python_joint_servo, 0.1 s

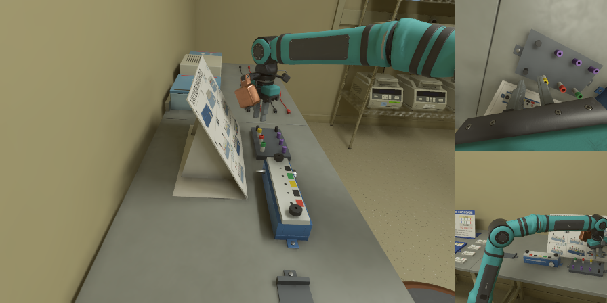R joints 66 20 82 0 77 -89, 389 -725 82, 0 0 -100, -39 92 0, 25. Base. Camera 745 104 468, -24 -82 -52, -97 25 6
arm.servo_j([1.146, 0.351, 1.435, 0.000, 1.351, -1.546])
arm.gripper.move(0.025)
base.move(0.000, 0.000, 0.000)

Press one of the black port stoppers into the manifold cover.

arm.servo_j([1.158, 0.378, 1.416, -0.001, 1.344, -1.697])
